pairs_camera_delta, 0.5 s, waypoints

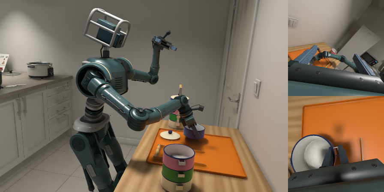R 290 210 1198, 46 87 19, -4 23 -97, 17. L 150 -324 1395, 25 36 -90, -87 -33 -37, 110. Base. Camera 544, 5 -97 -24

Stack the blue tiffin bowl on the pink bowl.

R: position x=-59 y=-69 z=-166 rotation rx=+0.3 ry=-1.1 rz=+0.0 grip=-17 | L: position x=+0 y=+0 z=+0 | base forward=+0 left=+0 turn_left=+0.0
